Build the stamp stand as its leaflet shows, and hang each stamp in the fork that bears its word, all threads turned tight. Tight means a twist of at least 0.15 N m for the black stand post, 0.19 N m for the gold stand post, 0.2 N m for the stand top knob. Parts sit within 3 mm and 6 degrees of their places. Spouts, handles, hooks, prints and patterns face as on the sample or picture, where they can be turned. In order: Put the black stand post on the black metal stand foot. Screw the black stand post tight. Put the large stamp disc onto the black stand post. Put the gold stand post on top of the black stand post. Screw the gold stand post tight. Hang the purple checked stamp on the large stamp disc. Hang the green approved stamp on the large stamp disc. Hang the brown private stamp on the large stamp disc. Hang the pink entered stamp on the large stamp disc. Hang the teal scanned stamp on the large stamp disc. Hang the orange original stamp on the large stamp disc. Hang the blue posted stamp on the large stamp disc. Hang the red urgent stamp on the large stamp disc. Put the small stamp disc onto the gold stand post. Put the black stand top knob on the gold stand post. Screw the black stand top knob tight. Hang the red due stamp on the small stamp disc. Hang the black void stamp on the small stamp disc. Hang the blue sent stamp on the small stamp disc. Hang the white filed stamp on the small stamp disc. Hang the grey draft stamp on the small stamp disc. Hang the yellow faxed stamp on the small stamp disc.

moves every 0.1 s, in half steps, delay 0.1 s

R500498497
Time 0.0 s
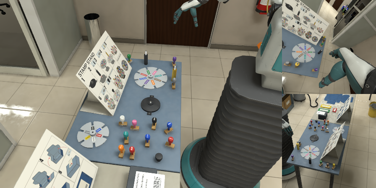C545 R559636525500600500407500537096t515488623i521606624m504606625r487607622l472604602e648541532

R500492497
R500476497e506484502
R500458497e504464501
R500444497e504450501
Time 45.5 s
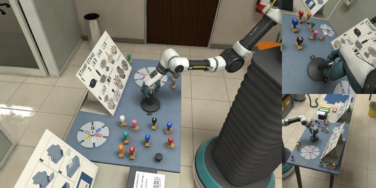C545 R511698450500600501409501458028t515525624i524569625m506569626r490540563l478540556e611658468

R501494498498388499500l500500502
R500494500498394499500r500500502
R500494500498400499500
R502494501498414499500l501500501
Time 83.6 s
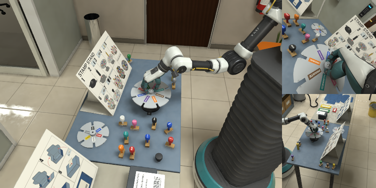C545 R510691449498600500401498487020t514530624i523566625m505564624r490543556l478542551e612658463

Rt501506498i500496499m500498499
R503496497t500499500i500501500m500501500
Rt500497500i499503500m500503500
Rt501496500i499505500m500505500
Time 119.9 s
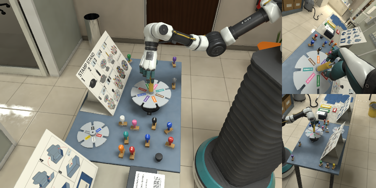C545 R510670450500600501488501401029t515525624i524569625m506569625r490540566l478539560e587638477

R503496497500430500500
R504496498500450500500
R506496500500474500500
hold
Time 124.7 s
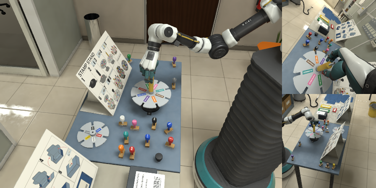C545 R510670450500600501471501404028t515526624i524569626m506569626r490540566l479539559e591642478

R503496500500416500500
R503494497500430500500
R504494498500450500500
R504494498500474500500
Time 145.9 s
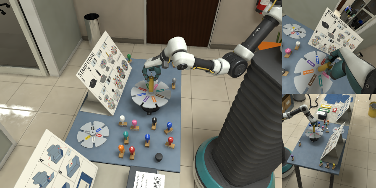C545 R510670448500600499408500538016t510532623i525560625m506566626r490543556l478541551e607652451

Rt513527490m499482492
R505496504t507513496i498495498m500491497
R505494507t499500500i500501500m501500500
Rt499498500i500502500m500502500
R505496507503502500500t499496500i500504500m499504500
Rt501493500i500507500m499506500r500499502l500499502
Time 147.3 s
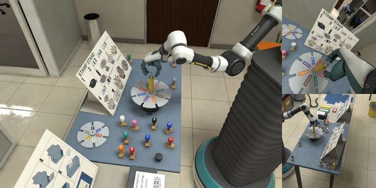C545 R510664454500600501409500542034t514522624i524572625m506571625r490541565l479539558e603650453

R524498614500534500500
R544510613500534500500
R559520604500534500500
R567526601500534500500
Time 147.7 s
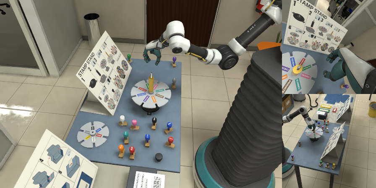C545 R513663476500600500421500561034t514522624i524572625m506571625r490540566l479539560e603653468

R568530596500534500500
R568532596501534498500
R568532596501532498500
R567534598501530498500
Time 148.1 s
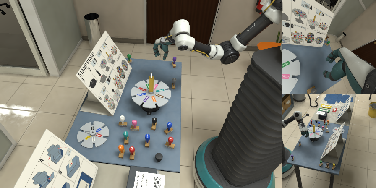C545 R526669496500600500437500578034t514522624i524572625m506571625r490540566l479539560e613658487

R564536598500528500500
R560540597500528500500
R560546597500526500500
R558550593501524498500
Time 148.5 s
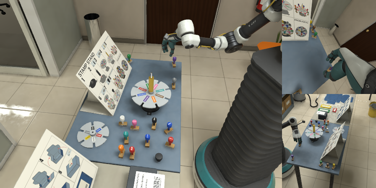C545 R539677516500600500454500589034t514522624i524572625m506571625r490540566l479539560e625656510

R551554582501520498500
R545556571500516500500
R534554552500510500500
R523546535500506500500
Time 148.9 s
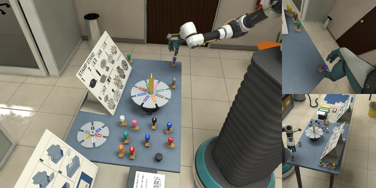C545 R549688533500600500467500594034t514522624i524572625m506571625r490540566l479539560e636646529

R513538519
R506526508
R503514500
hold
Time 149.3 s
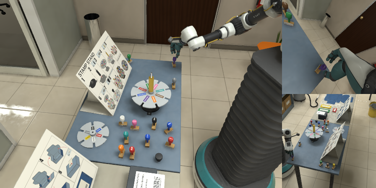C545 R553696538500600500469500595034t514522624i524572625m506571625r490540566l479539560e640644532

hold
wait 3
R497498500
R496498502
hold
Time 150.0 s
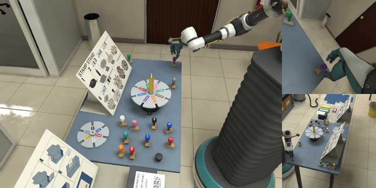C545 R553697539500600500469500595034t514522624i524572625m506571625r490540566l479539560e640645531

hold
hold
R500506497
R500516494
R500524494502502501500
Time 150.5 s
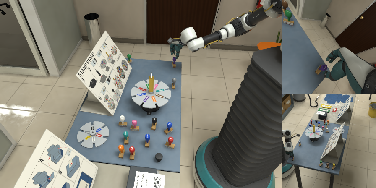C545 R552698539500600500469500595034t514522624i524572625m506571625r490540566l479539560e640645531

R500526497t501506500i500495500m500495500
R501522498t501503500i499498500m500499500
R501516498t501514497i499494499m500494498r500501499l500500498
R500508497t500504500i500495500m500496500r499500500l501500500
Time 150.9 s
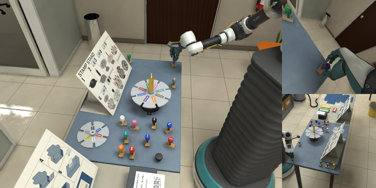C545 R552703539500600501470499595028t515526624i524569625m506569625r490540566l479539560e640649526

R500504497r500500501l500500501
Rt500494501i500497500m500503501r500500501l500500501
Rt500499500m501500500
Rt501514496i499494498m500493498r500500498l500500499
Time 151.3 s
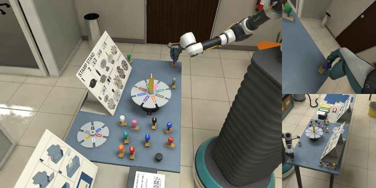C545 R552705538500600501470499595022t515528624i524563625m506567625r490540566l479539560e641650525

Rt503527491i498489496m500486495r500500497l501500497
Rt503528489i498487495m499487494r500500497
R498486496r500500497l501501497
R494468492500498500500t503526489i498485495m499487494r500500497
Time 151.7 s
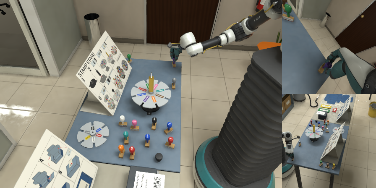C545 R552705538500600501470499595015t516533623i523562624m506563624r490540563l479539557e641650525

R482448477t503527489r500500497l500500498
R467432459500496500500m500486495r500500497l500500498
R452426439500492500500t503528488i497484494m500486494l500500498
R436426423500490500500r500501497l500501498
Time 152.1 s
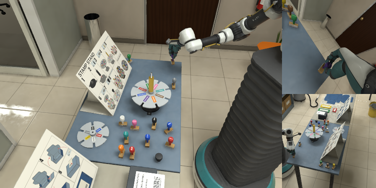C545 R548694533499600500468499595014t516533623i524562625m506563625r490540559l479540554e637650525

R430432415500488500500t503529487l500501498
R424436410500486500500t503530487
R422442409501482498500r499501499l500501499
R424448407501482498500
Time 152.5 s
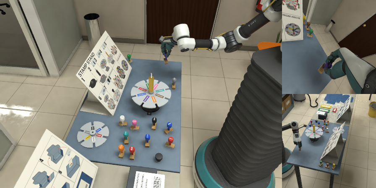C545 R534681517500600500460500592014t515533623i523562625m506563625r490541557l479541552e623656507

R425454406500478500500
R423458405499476502500r500502499l500500499
R425462403499474502500
R429468398500472500500
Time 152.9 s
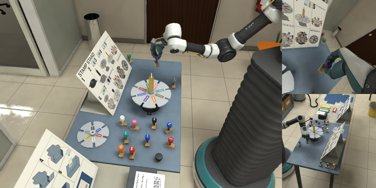C545 R518673498500600500446500584014t515533623i523562625m506563625r490543556l478542551e607655486

R432472394502470501500
R436476389500470503500
R444480386499470502500
R453484382499472502500
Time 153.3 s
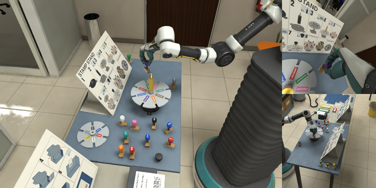C545 R504668477500600501430500572014t515533623i523562625m506563625r490543556l478542551e597649468

R464486378499474502500
R471490376499474502500
R477494374500474500500
R483502371500474500500
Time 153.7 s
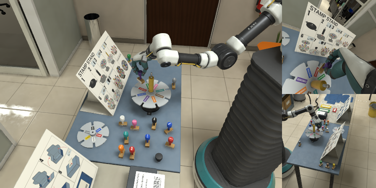C545 R496667453500600500418500558014t515533623i523562625m506563625r490543556l478542551e593641453

R487516375500474503500
R492534381499474502500t502529487m500485493
R497552401499474502500
R501568428499474502500
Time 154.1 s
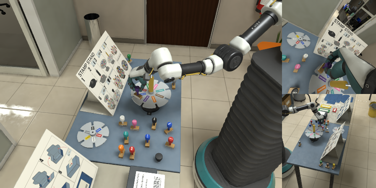C545 R493671429500600500409500542014t515533623i523562625m506563625r490543556l478542551e592634441

R505574460499478502500
R507568488500484500500
R510548506500490500500
R511526512
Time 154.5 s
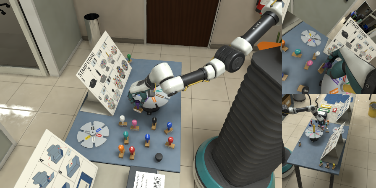C545 R494685422500600501404500529015t515533623i523562625m507563625r490543556l478542551e594634439

R508508509
R505500504
hold
hold
hold
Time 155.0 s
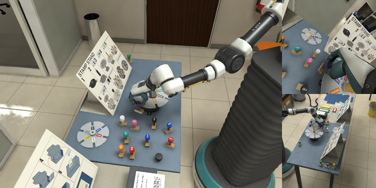C545 R494688423500600500404500528015t515533623i523562625m507563625r490543556l478542551e595637440

hold
R506496500
hold
R506496500
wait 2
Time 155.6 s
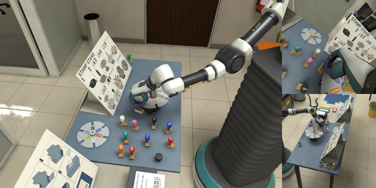C545 R495688423500600500404500528015t515533623i523562625m507563625r490543556l478542551e595637440

hold
R507498504502500504500
R514498509503500505500
R518498515
R519496521500500503500
R518498523500500503500
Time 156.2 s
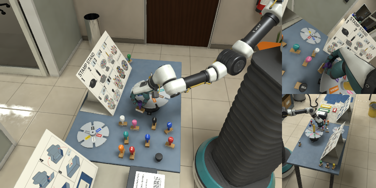C545 R497688425498600502404497528015t515533623i523562625m507563625r490543556l478542551e598640441

R516500521
R510500516
R508504512
R506506508
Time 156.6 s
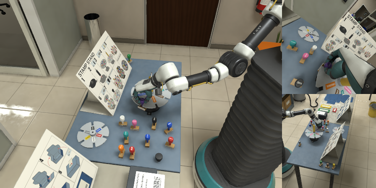C545 R499689429497600502404496528015t515533623i523562625m507563625r490543556l478542551e602645443

R505508504
R503506500
R503504500t502522492i499488496m499489495
R503502500t501508498i500496499m500496499
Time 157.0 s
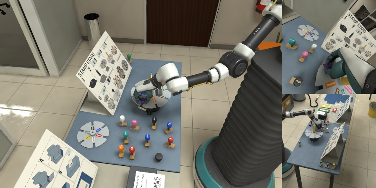C545 R500691430497600502404496528015t515533623i523562625m507563625r490543556l478542551e602646444

Rt500499500i500501500m500501500
Rt500497500i499503500m500503500
Rt500496500i499505500m500505500
hold
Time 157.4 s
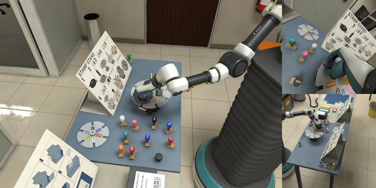C545 R500691430497600502404496528020t515530624i524565625m506566625r490543556l478542551e602646444

Rt500497500i500501500m500501500
Rt500497500
hold
Rt500497500
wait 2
Rt499498501
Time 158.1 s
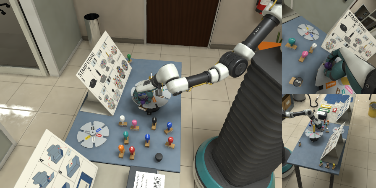C545 R500691431497600502404496528025t515527623i523566625m507568625r490543556l478542551e602646444

hold
R501488498498500499500t499493501i500504500m500503500r500498503l500499504
R500472500497500495500t500492501r500499503l500499503
R493450515497504495500r500498506l501498505
R486432538500512497500t501500500i500502500m500501500r500499504l500500503
R479428563500520500500r500500502l500500503
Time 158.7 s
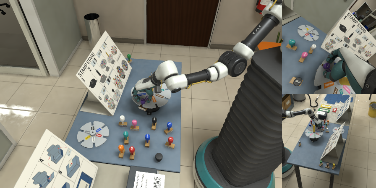C545 R499687431499600500404499529035t515520624i523570625m507571625r490542560l478540554e601644444

R473432585500526500500t500502500r500500502
R479450600500530500500r500500502l501500502
R492470606500534500500m500501500r500500502
R519492605500530500500r500500502
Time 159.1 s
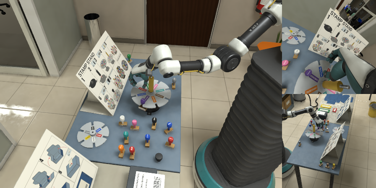C545 R494675447500600500410500544034t515522624i523571625m507571625r490541563l478540558e594642451

R546506601500522500500l500499501
R569516595
R580522585r500499501
R579526574
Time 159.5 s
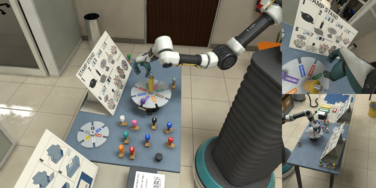C545 R501676467499600499418500558035t515522624i523571625m507572625r490541565l478539559e599649462

R570528563501498498500
R557526550
R543520539501498498500
R531514526500498500500
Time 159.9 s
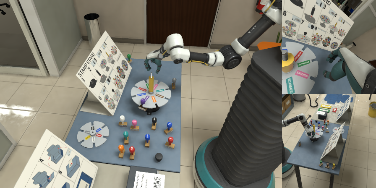C545 R515682481500600500418500557035t515522624i523571625m507572625r490540566l478539559e611658475

R518508515
R512504507
hold
hold
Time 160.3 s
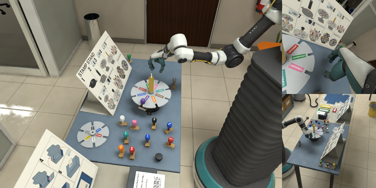C545 R519684485500600500417500556035t515522624i523571625m507572625r490540566l478539559e616661480

hold
B502498500
B509491500
B519482500
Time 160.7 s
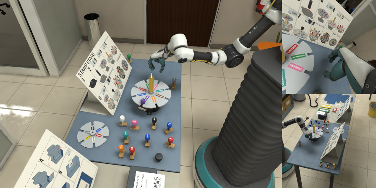C545 R519684485500600500417500556035t515522624i523571625m507572625r490540566l478539559e616661481

B529472500
B537465500
B542460499
B543459499
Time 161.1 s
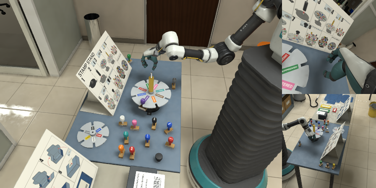C545 R506684492499600500417499556035t515522624i523571625m507572625r490540566l478539559e602660488

B542460500
B538464500
R508492494 B531470500
B523478500
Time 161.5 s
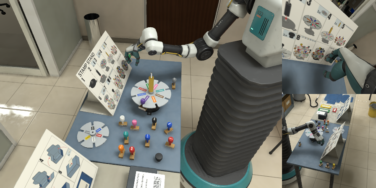C545 R483685504500600500417500556035t515522624i523571625m507572625r490540566l478539559e580661499

B513487500
hold
hold
hold
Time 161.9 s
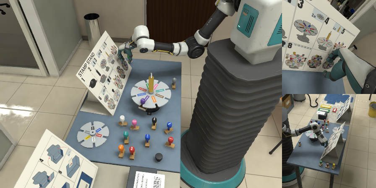C545 R475685508500600500417500556035t515522624i523571625m507572625r490540566l478539559e573661503

hold
hold
hold
hold
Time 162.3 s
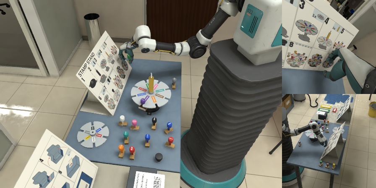C545 R476684507500600500417500556035t515522624i523571625m507572625r490540566l478539559e573661503

hold
hold
hold
hold
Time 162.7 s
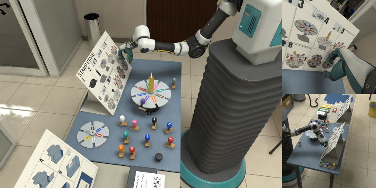C545 R476684507500600500417500556035t515522624i523571625m507572625r490540566l478539559e572661503

R502476501
R502456510500502500500
R502446528500508500500
R504454551500514500500
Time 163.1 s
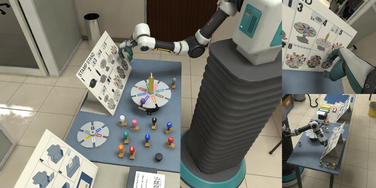C545 R476681508500600500418500557035t515522624i523571625m507572625r490540566l478539559e571660504

R504478579500520500500
R506504599500522500500
R508534611501526498500
R508548611500526500500
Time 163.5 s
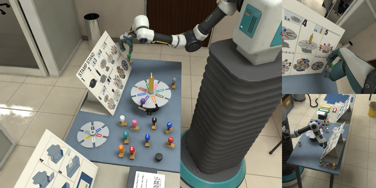C545 R476676522500600500425500566035t515522624i523571625m507572625r490540566l478539559e570657516

R506560602500522500500
R503562583502516501500
R502560557502510501500
R503552534
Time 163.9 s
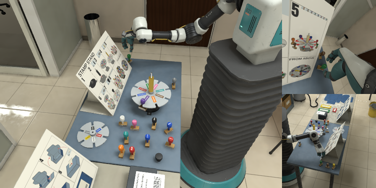C545 R477688543500600500436500577035t515522624i523571625m507572625r490540566l478539559e573654529

R501538514500502500500
R500522506
R500508500
R501500498502500501500
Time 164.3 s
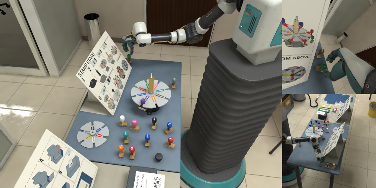C545 R477697548500600499438501578035t515522624i523571625m507572625r490540566l478539559e574654529

hold
hold
hold
R501506498
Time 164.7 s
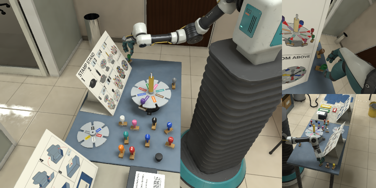C545 R477697548500600500438500578035t515522624i523571625m507572625r490540566l478539559e574654529

R501518498
R501526498
R500524497t500506500i500496500m500495500
R501520496t500511500i500490500m500489500
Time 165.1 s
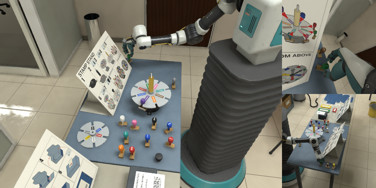C545 R477701548500600500438500578034t515522624i523571625m507572625r490540566l478539559e574655528

R503514497t500505500i500495500m500495500
R501506498t501509498i500497499m499497499r500500499
R501502498t502519494i499493498m499492497r500500497l501501498
R501500498t502523492i499489497m499489496
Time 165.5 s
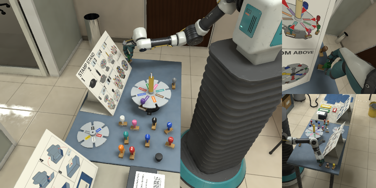C545 R477704548500600500438500578018t515532624i523565625m506565625r490540565l478539559e574655526

Rm500489496r500500497l501501497
Rt502522492i498488496m500488495r500500497
Rt502525490i498487496m500487495r500500497l500500498
Rt503528488i498485495m499486494r500500497l500500498
